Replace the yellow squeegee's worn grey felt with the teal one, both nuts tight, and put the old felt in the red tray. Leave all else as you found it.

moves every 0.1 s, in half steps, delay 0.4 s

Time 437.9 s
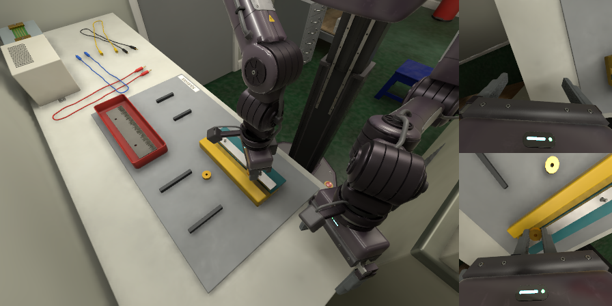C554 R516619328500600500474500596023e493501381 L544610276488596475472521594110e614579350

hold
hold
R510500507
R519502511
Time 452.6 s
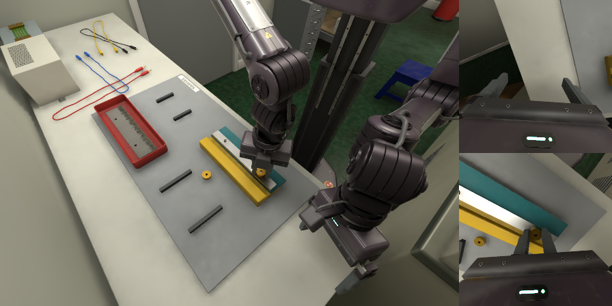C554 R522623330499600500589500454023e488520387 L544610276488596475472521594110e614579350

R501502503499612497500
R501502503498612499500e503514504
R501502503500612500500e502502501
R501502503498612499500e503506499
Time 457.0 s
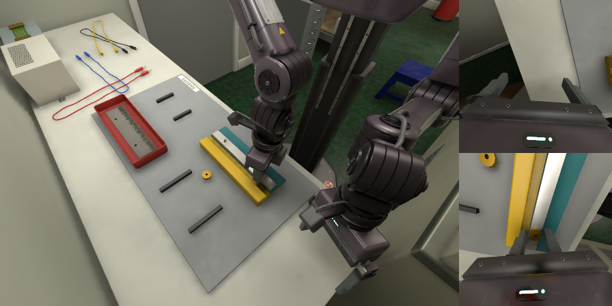C554 R522623330500600500533500594035e494505380 L544610276488596475472521594110e614579349

hold
hold
hold
hold
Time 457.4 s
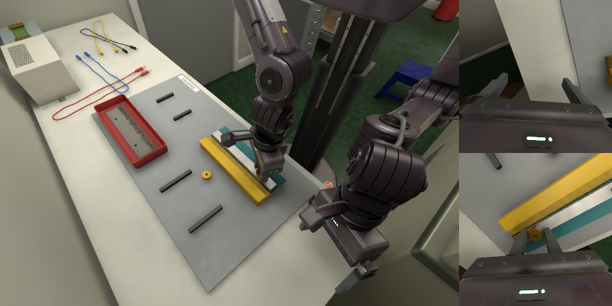C554 R522623330500600500473500596035e496502379 L544610276488596475472521594110e614578349

hold
R501502503500550500500
R501502503500598500500
R501504503498614499500
R501506503498614499500
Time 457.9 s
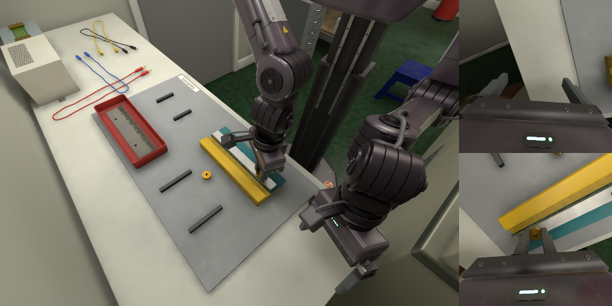C554 R522623330500600500473500596023e496502379 L544610276488596475472521594110e614578349

R501506503498614499500
R501508503498616499500
R501508503498616499500
R501508503498616499500
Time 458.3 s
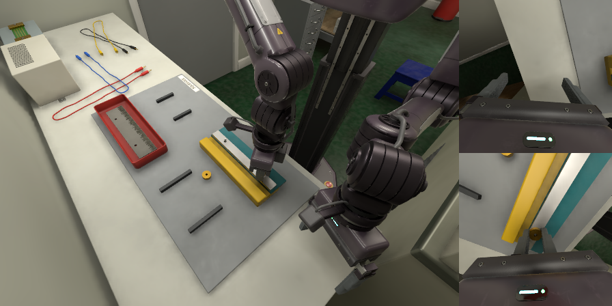C554 R522623330499600500550500586023e491510382 L544610276488596475472521594110e614578349

R500508504499616497500
R500508504499616497500
R500508504500616500500
R500508504500616500500
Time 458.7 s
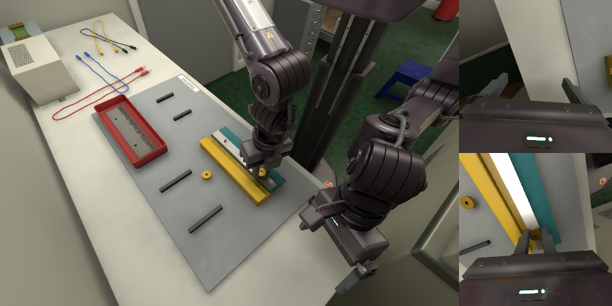C554 R522623330499600500599501517023e489519386 L544610276488596475472521594110e614578349

R500508504500616500500e501530512
R500508504499616497500
R500508504499616497500e502518505
R500508504500616500500e504508500
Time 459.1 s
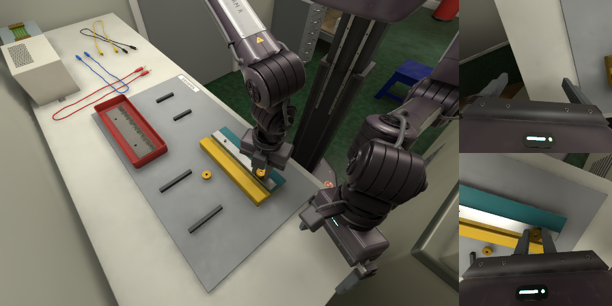C554 R522623330500600500576500435023e488527389 L544610276488596475472521594110e614578349

R500508504500616500500e504508500
R500508504500616500500e502504501
R500508504500616500500e504508502
R500508504499616497500e502506501
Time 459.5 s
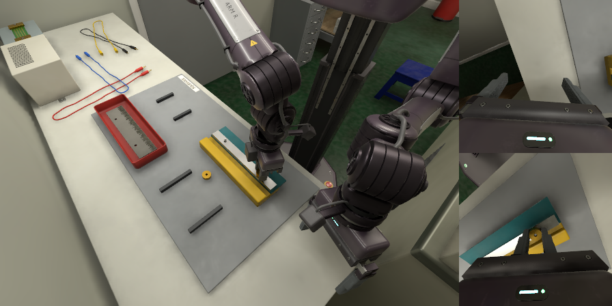C554 R522623330500600500498500400023e488530390 L544609276488596475472521594110e614578349

R500508504498616499500e501500498
R500508504500612500500e503506499
R500508504500590500500e504512502
R500508504500566500500e504506500
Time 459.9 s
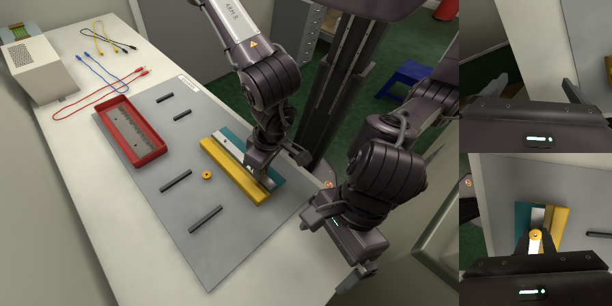C554 R522623330500600500422500438023e488530390 L544609276488596475472521594110e614578349

R500508504501554498500e504500497
R500508504501554498500e503504499
R500508504500554500500
R500508504500550500500
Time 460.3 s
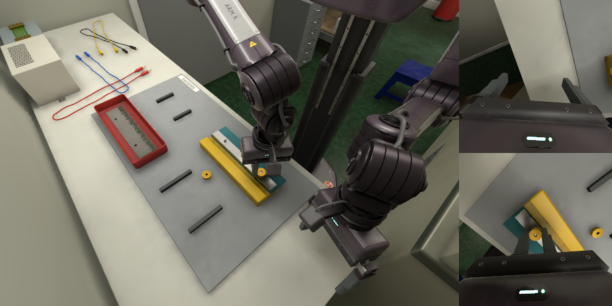C554 R522623330499600500400499501023e488531391 L544609276488596475472521594110e614578349

R500508504500532500500
hold
hold
R500504504
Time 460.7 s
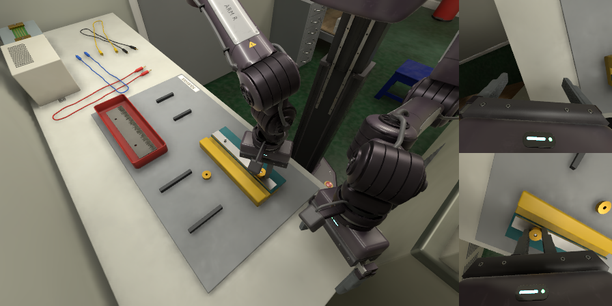C554 R522624330499600500408500538023e488532391 L544610276488596475472521594110e614579349

R500500504500502500513e499492497
Re500490496
hold
hold
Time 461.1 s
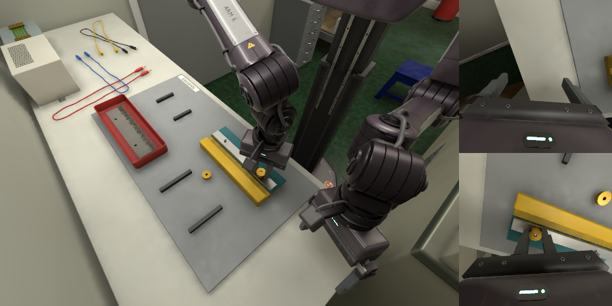C554 R522623330499600500409500542023e488532391 L544610276488596475472521594110e614579349

hold
hold
hold
hold
